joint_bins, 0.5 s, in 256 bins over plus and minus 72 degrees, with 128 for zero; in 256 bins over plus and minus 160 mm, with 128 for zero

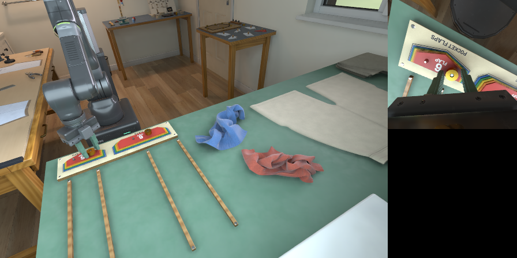R joints 2 22 109 0 49 -35, 410 -77 823, 0 0 -100, -54 84 0, 36. Torso joints 324. Base. Camera 1059 56 1302, -73 30 -61, 43 90 -8

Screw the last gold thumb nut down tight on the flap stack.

128 128 128 128 128 96 84 128 128 128 128
